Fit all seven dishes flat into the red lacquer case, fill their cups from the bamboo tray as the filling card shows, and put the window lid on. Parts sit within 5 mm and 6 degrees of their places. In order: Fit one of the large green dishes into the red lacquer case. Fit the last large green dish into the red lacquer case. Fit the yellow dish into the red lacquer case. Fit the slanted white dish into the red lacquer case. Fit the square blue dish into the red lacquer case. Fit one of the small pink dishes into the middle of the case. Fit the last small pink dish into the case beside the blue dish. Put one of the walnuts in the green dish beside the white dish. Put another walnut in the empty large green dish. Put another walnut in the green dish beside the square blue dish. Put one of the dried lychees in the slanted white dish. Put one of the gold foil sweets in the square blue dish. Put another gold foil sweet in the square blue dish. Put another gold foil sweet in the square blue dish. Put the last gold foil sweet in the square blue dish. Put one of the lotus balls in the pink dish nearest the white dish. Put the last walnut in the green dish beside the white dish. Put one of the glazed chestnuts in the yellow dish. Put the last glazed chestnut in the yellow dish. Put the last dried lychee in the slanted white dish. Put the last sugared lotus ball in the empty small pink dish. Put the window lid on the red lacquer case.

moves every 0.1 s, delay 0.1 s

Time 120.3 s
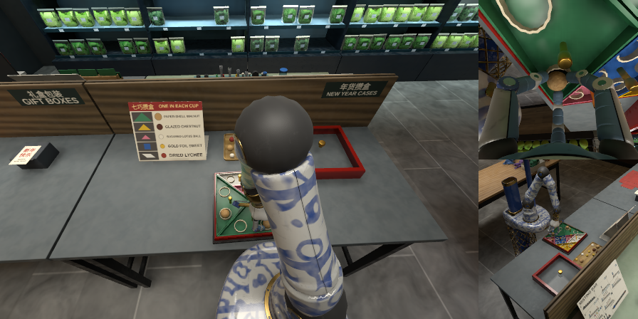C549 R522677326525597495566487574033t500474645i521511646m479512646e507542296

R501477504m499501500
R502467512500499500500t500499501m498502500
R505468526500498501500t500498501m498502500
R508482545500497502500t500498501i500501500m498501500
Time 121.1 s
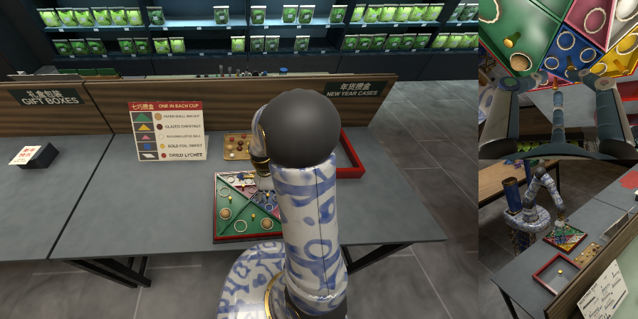C549 R526665353520598497561490579039t500473646i524514647m476514646e514543303

R511502565502495504500
R511502566502494504500
R511502565502494504500
R511501565502495504500
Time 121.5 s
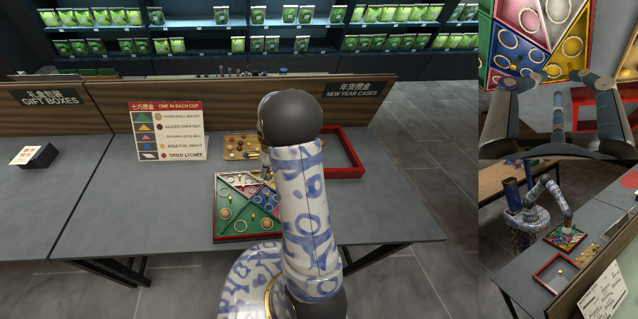C549 R531665380515599499556492583039t500472646i524514647m476514646e518554319

R512502565502495504500
R511502565502495504500
R511502562502495504500
R510502559502495503500
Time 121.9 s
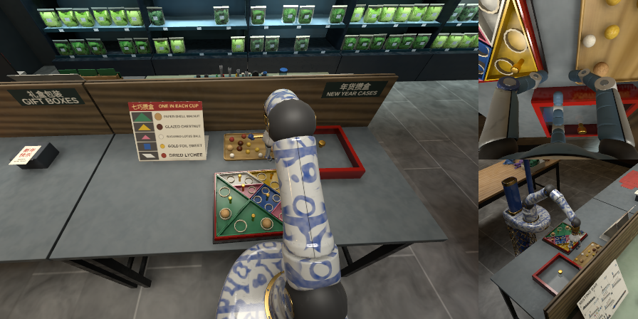C549 R535666406510600501550494586039t500472646i524514647m476514646e525571334

R508502550502496503500
R506502536
R504501522502499501500
R501501510502499501500
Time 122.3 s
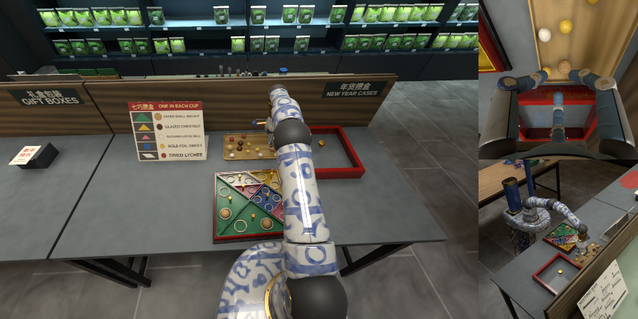C549 R538666424506600502547495588039t500472646i524514647m476514646e530591343

hold
hold
hold
hold
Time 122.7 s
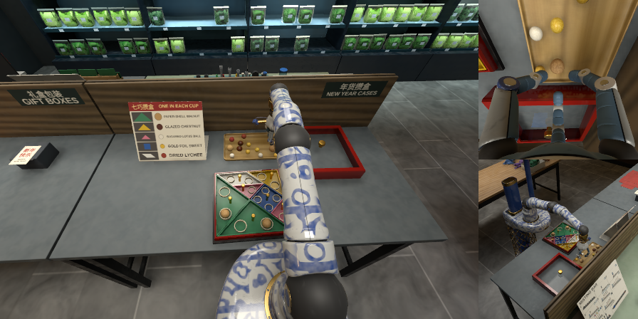C549 R538666426506600503546494589039t500472646i524514647m476514646e531592343

R500508499
R501518499
R501526500
R501528500
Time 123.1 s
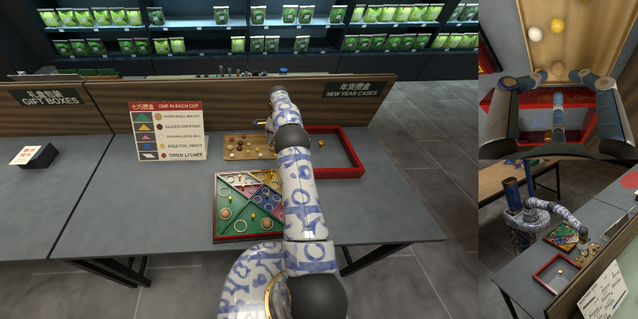C549 R538671426506600503546494589039t500472646i524514647m476514646e531594344

R500525500
R500519500
R500510500
hold
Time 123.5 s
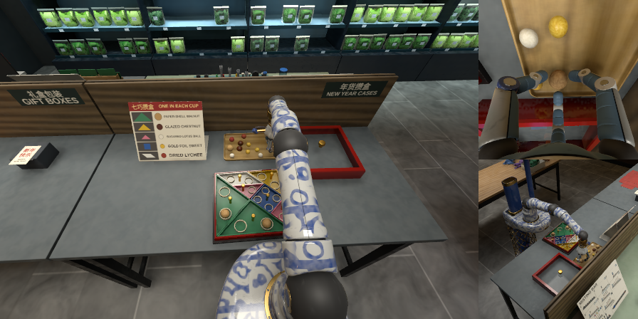C549 R538681426506600503546494589039t500472646i524514647m476514646e531598345

R500500500
hold
hold
Rt500505500i496498500m504498500
hold
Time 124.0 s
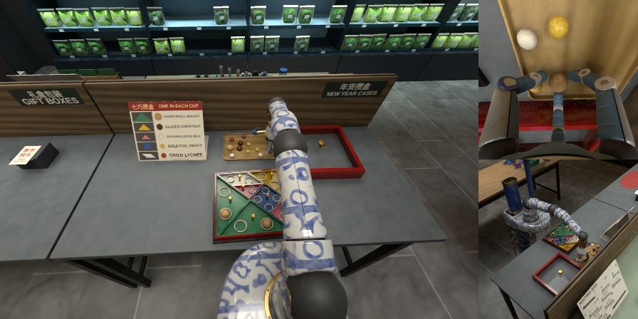C549 R538681426506600504546494589037t500473646i523513647m477513646e531598345

Ri496498500m504498500
Rt500501500i499499500m501499500
Rt500504499i495497498m505497498
Rt500507497i491495496m509495496
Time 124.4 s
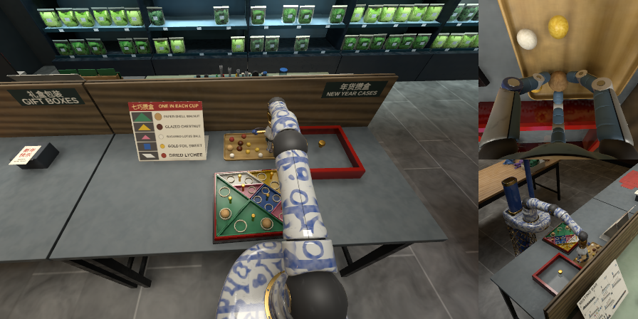C549 R538681426506600504546494589030t500477646i520512646m480512646e531598345

Rt500504499i495497498m505497498
Rt500504498i495497498m505497498
Rt500505498i494496497m506496497
Rt500506498i493496497m507496497
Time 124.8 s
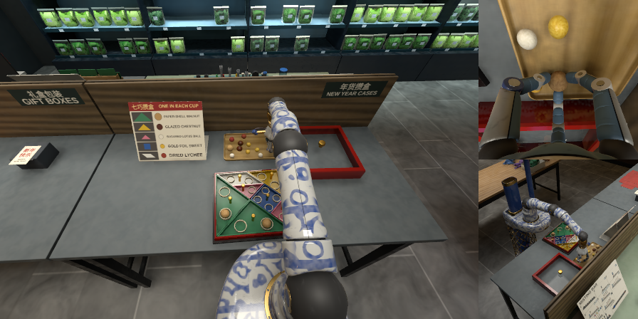C549 R538681426506600504546494589027t500478646i519511646m481511646e531598345

hold
R500495500t500506498i492496497m508495497
R500487500i492495497
R500476499
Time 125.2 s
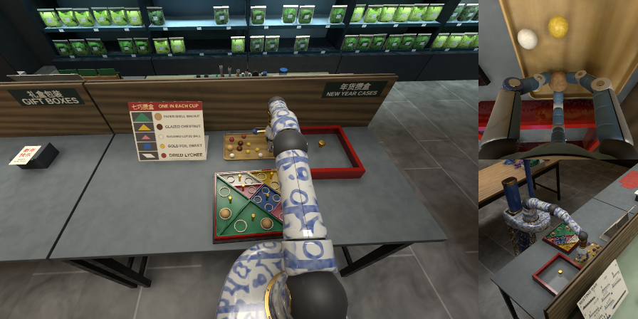C549 R538679426506600504546494589027t500478646i519511646m481511646e531596345

R500465498500500499500t500507497i492495496m508495496
R496461489
R488467474i491495496m509495496
R481480457t500508497m509494496
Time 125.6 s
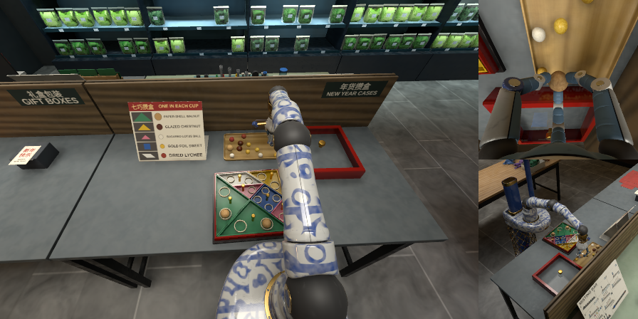C549 R536665421506600504546493589027t500479646i518511646m481511646e528582340

R477490446i490494495m510494495
R475497441499501500500
R475500441
R475500441
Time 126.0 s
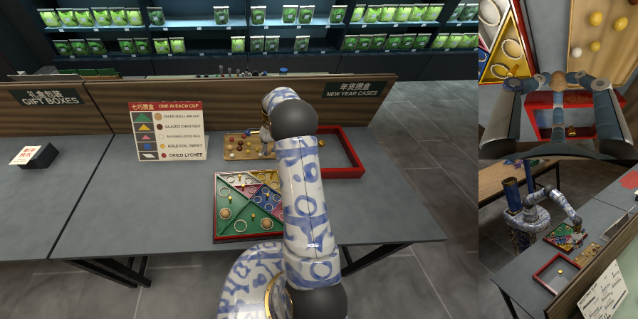C549 R526663398507600505546493588026t500479646i518511646m482511646e521560325

R474500440
R474500440499501501500
R474500440
R474500441499501500500
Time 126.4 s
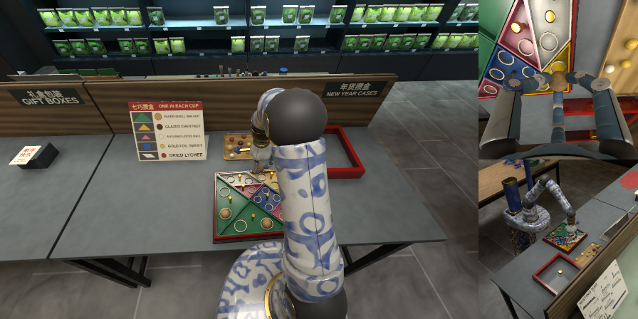C549 R516663373506600505547493588026t500479646i518511646m482511646e517547309

R473501441
R474501441
R474500441
R475500440499502500500
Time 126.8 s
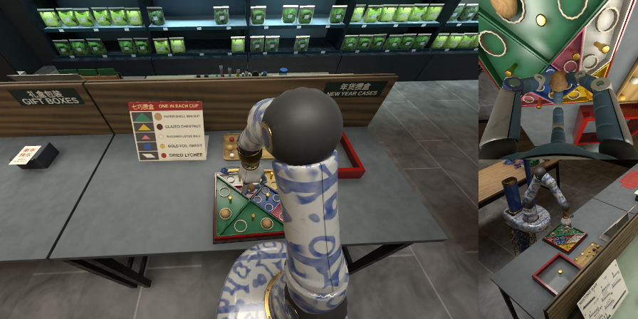C549 R505663349506600505548493588026t500479646i518511646m482511646e515539294

R476501440499503500500
R481508446499505500500
R490518457499507500500
R496525472499507500500
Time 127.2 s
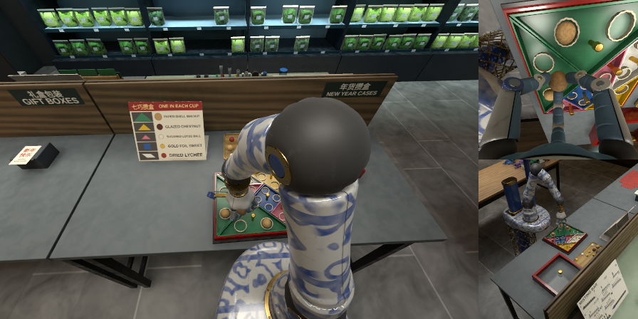C549 R498666327507600505553492584026t500479646i518510646m482511646e514536285

R499524487499504501500
R500517496499502501500
hold
R500501500
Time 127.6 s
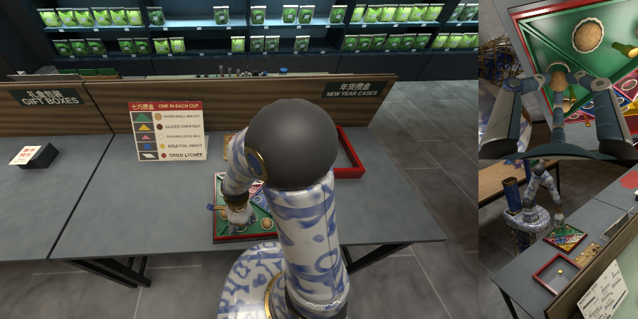C549 R498674323507600503557493582026t500479646i518510646m482511646e510538288

hold
R500500500
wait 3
R500501500
R499503501
R499504501
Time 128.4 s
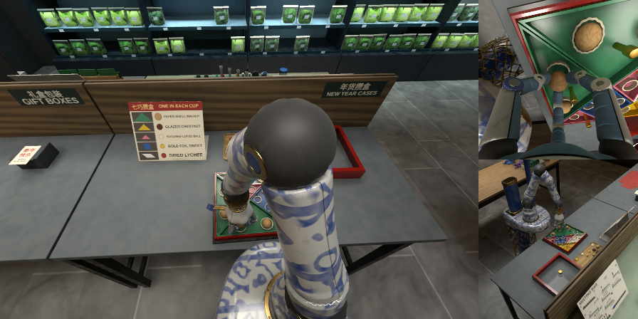C549 R498674323507600503557494582026t500479646i518510646m482511646e509539289

R500505501
R500505500
R500505500t500509496i491494496m509493495
R500505500
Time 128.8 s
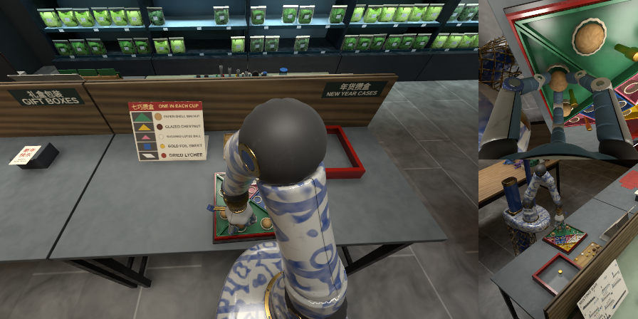C549 R498676324507600503557494582026t500479646i518510646m482511646e508540291

R500505500
R500504500
hold
R500500500
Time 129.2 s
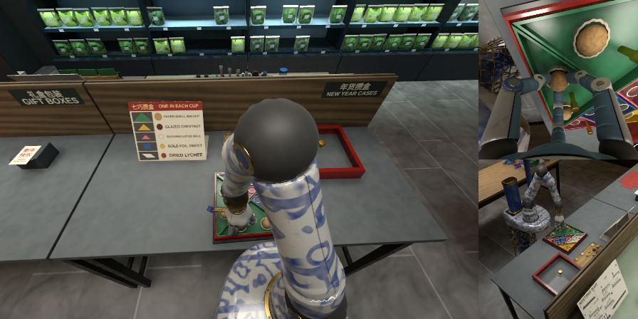C549 R498678324507600503557494582026t500479645i518511646m481511646e507541292

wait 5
Rt500505498i494496497m506496497
Rt500501500i499499500m501499500
Rt500499500i501500500m499500500
Rt500498500i501501500m499500500
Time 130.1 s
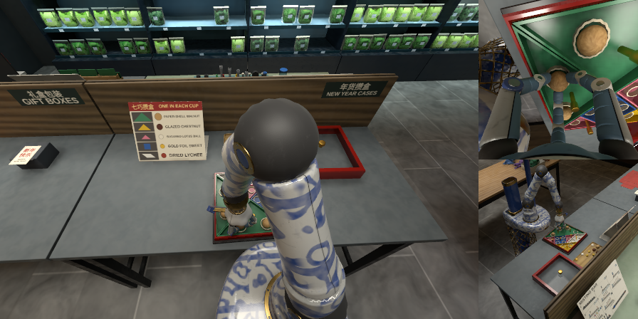C549 R498678324507600503557494582028t500479646i519511646m481511646e507541292

Rt500498500i502501500m498501500
Rt500498500
Rt500499500
Rt500499500i501501500m499501500
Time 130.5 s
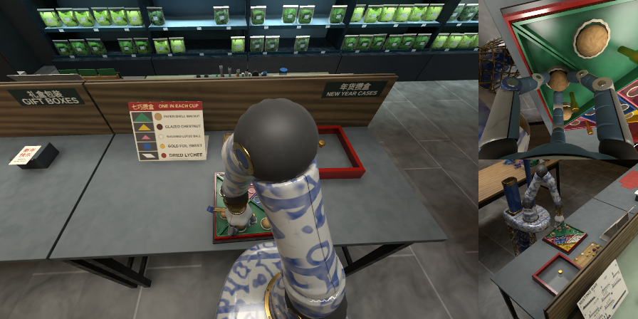C549 R498678324507600503557494582033t500476646i521512646m479512646e507541292

R500496500t500498500i502501500m499501500
R500489500m499501500
R501480502m499501500
R501469507501501500500
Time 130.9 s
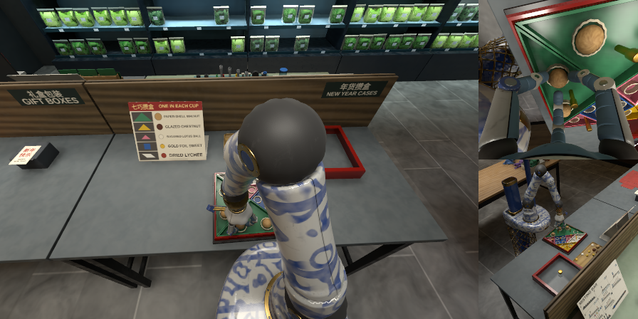C549 R498674324507600503557493582036t500474646i523513646m478513646e510538289

R501467519502502501500
R502479538503504502500
R503492555504505503500
R504500561505505503500
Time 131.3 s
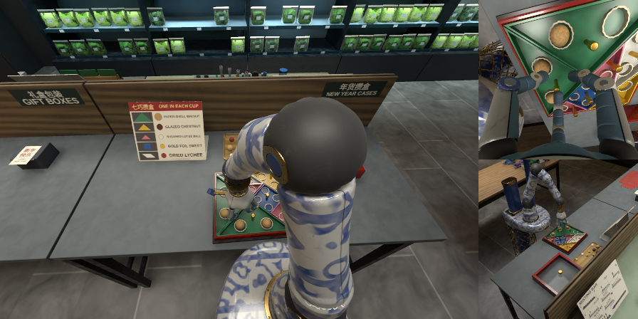C549 R498664338504600507561492579037t500474646i523513646m477513646e514537288

R504501562507505503500
R504502562507506503500
R503502562507506503500
R504502563507505503500
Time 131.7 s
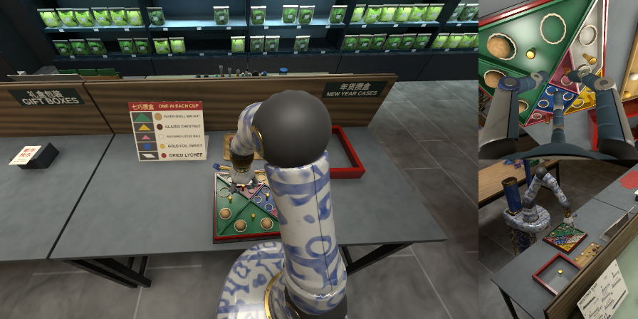C549 R499665364501599515568489573037t500474646i523514646m477513646e512543301

R504502562508505503500
R503502562508506503500
R503502561508506503500
R503502561508505503500
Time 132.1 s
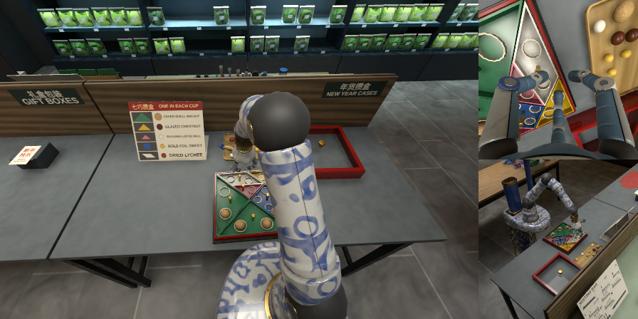C549 R501666390498597524574485566037t500474646i523514646m477513646e511552314

R503502561508505503500
R503502561508505503500
R502502562508506502500
R503502563508506502500
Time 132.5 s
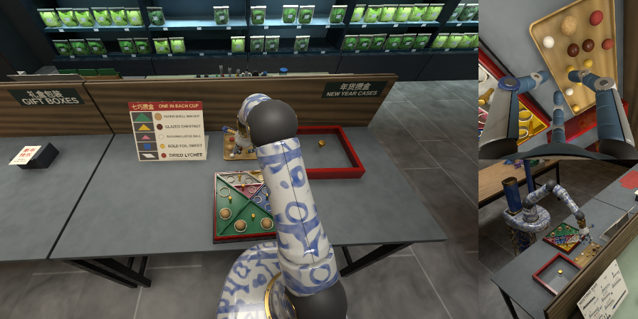C549 R502666416497594533579482558037t500474646i523514646m477514646e511565326

R502502559508505502500
R503502554507505502500
R502502546507504502500
R501501534505503501500
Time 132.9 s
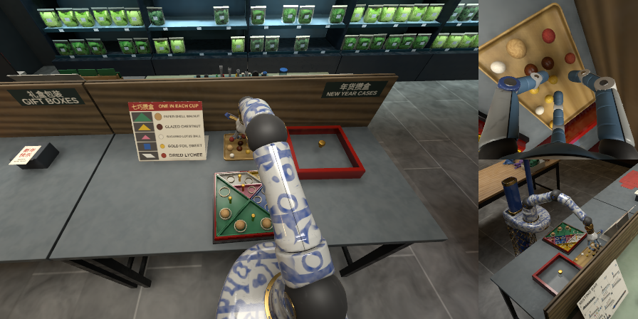C549 R503667438498591541583479551037t500474646i523514646m477514646e512581337

R500500521504502501500
hold
R500501503
hold
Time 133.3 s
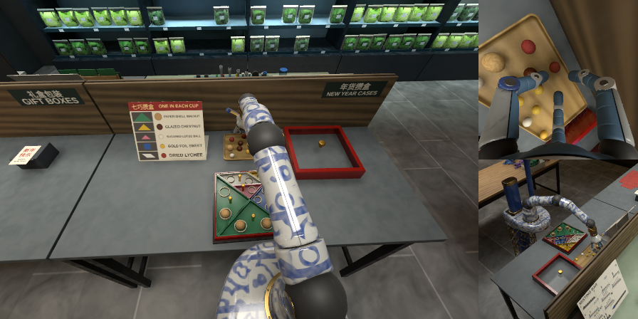C549 R503667444498590544585478549037t500474646i523514646m477514646e513587339

hold
hold
R499504503i499499500m501499500
R498510506
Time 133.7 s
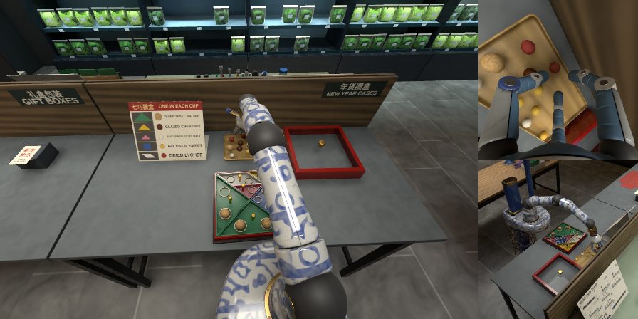C549 R503668445498590544585478549037t500474646i523513646m477513646e513588340

R498518510t500503499i495497498m505497498
R498523512t500503500i498499500m502499500
R498524509t500502500i497498499m503498499
R499522505t500499501i501500501m499500501
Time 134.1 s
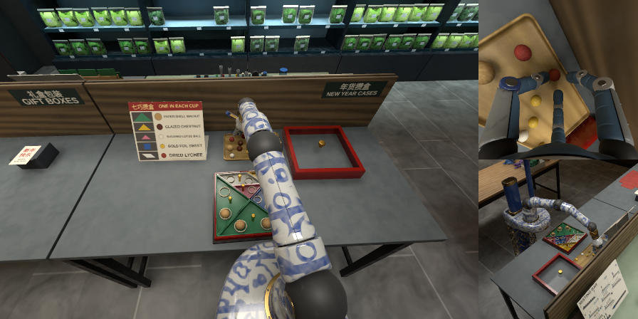C549 R502676448498590543585478549030t500476646i520512646m480511646e513599343

R499517502t500500501i499499500m501499500
R500513500t500504499i494497498m506497498
R500507500t500501500i499500500m501500500
R500502500i502501501m498501501
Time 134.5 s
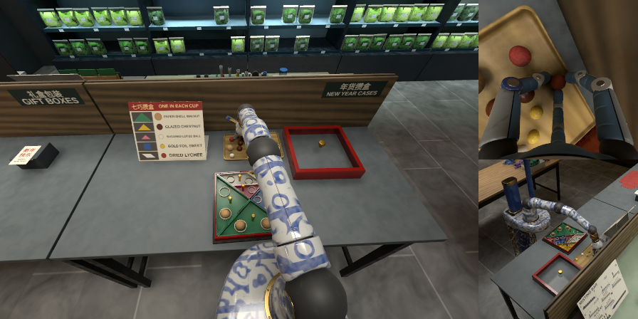C549 R502682449498590544585478549024t500478646i517510645m483510645e514603344

Ri504502502m496502502
hold
hold
hold
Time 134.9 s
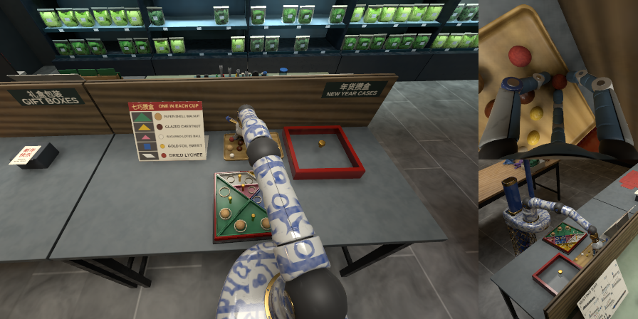C549 R502682449498590544585478549031t500477646i521512647m480512647e514603344

hold
Rt500501501i498499500m502499500
Rt500504501i495497500m505497500
Rt500505500
Rt500502499i497499499m502499499
Rt500506498i493496497m507496497
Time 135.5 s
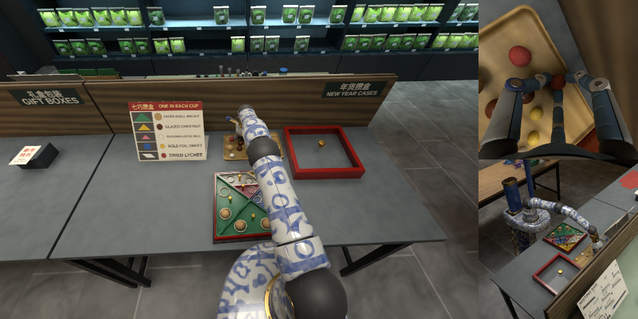C549 R502682449498590544585478549023t500480647i517510647m483510647e514603344

Rt500509496i488494494m511494494
Rt500510496i487493494m513493494
Ri488493494m512493494
hold
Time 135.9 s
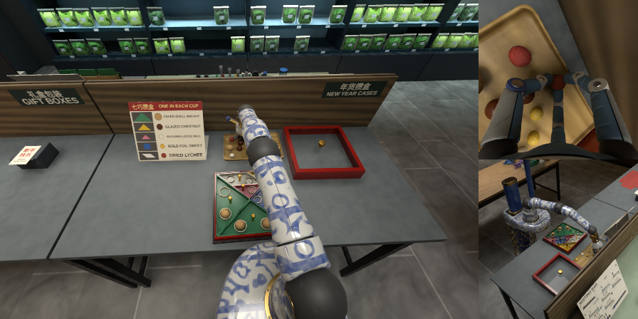C549 R502682449498590544585478549019t500482646i516509646m485509646e514603344

hold
R500491500
R500481500
R500469499500499500500
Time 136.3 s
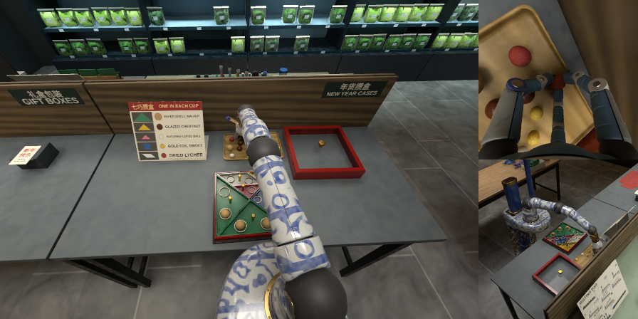C549 R502680449498590544585478549019t500482646i516508646m485509646e514601343

R500463495500497499500
R497465479499490499500
R493475460498482500500
R491487446498475500500
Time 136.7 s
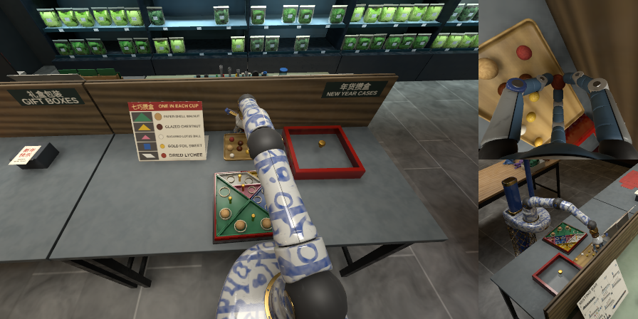C549 R501666443494590543579478557019t500482646i516508646m485509646e515582338

R489496439497471499500
R488500437497470499500
R488501437497470499500
R489501437497470499500
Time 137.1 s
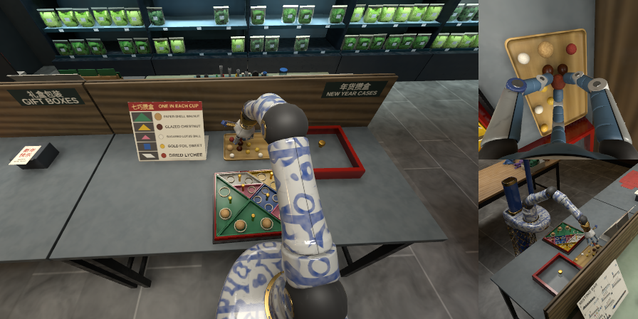C549 R496664419479591537551478583019t500482646i516508646m485509646e524562327

R489501438497470499500
R488501438497469499500
R489503439497470499500
R490510446497474499500
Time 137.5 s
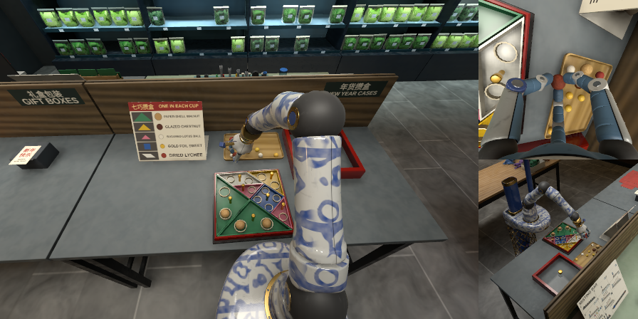C549 R491665393469592524511479597019t500482646i516508646m485509646e534553319

R492518457497479499500
R495522475498487499500
R498521489499494500500
R500513497
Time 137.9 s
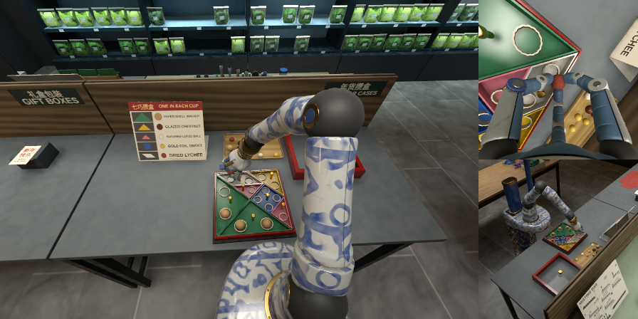C549 R488672377466593514486481597019t500482646i516508646m485509646e537555321

hold
hold
hold
hold
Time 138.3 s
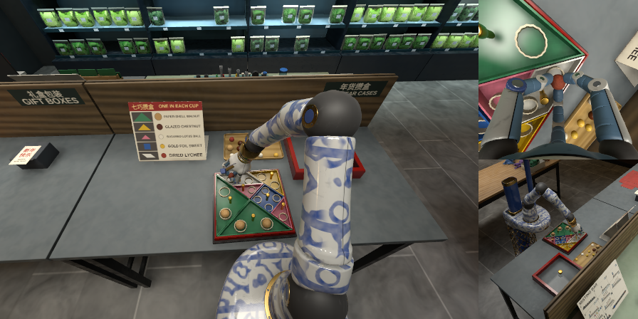C549 R488674377465593513486481597019t500482646i516508646m485509646e537555321

R499501500
R498503501i488495494m510493495
R498505501
R499506501
R499505501
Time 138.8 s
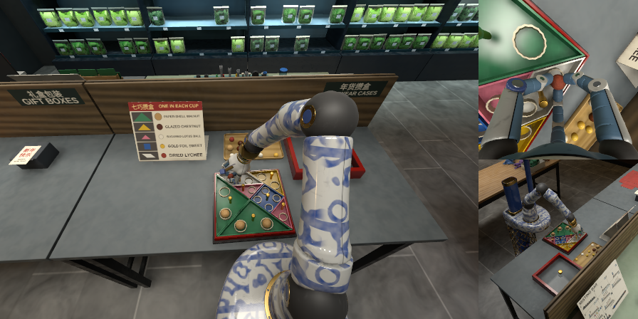C549 R487676377465593513486481597019t500482646i515509646m484508646e537557323

R499505500
R500504500
hold
R500500500
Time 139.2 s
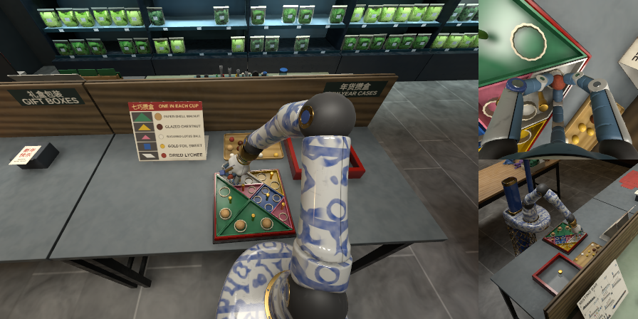C549 R487677378465593513486481597019t500483646i515509646m484508646e536557324

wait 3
Rm512494494
hold
Rt500505498i493496497m508496497
Rt500501499i498499499m502499499
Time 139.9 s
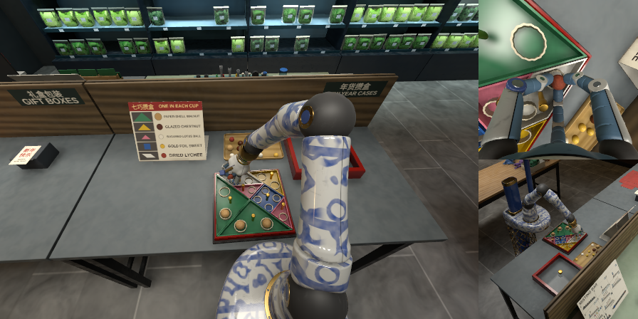C549 R487677378465593513486481597019t500482646i515509646m484509646e536557324

Rt500499500i501500500m499500500
Rt500498500i501501500m499500500
Rt500498500i501501500m498500500
R500500500t500497500i501501500m498501500
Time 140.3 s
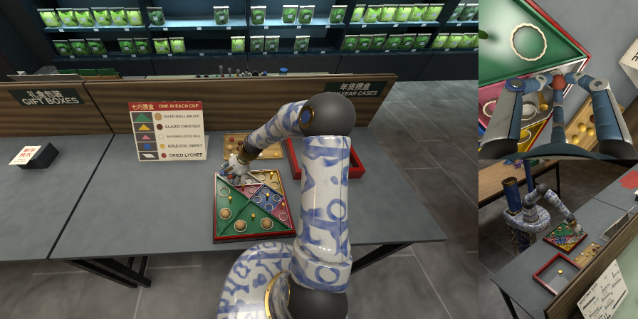C549 R487677378465593513486481597023t500481646i517510647m483510646e536557324

Ri501501499m497501500
Rt500499500
R500497500
R500490500m497500500
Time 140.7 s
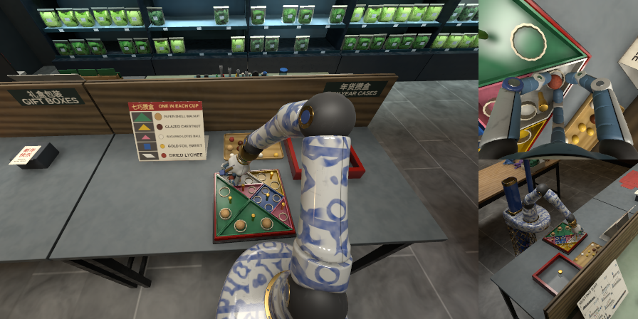C549 R487677378465593513486481597026t500479646i518511646m481510646e536557323

R501480502500501500500m498501500
R504470510500506499500t500499501i501500501m500501501
R508469523499512498500
R514481540498521497500i501500501
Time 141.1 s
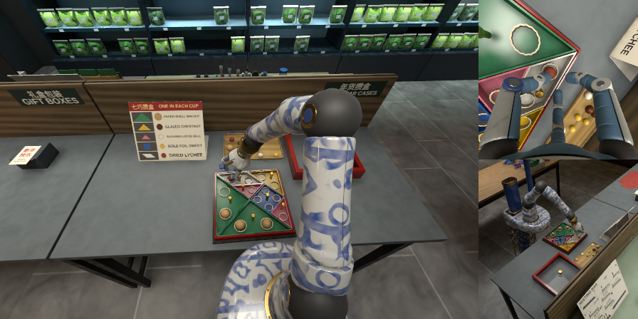C549 R489666382467593515494482598029t500478647i519511646m480511647e534552319

R519495554497529496500
R521502559497532496500
R522503561497533496500
R522504560497532496500
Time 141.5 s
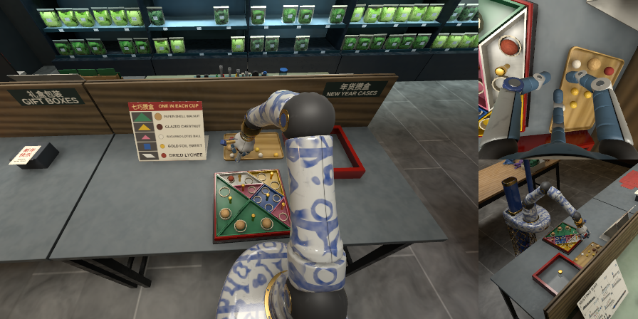C549 R498665405480596521535486593029t500477647i520511647m480511647e525560326

R521504559497532496500
R520504557497530497500
R517504549497526498500
R514504536498520498500
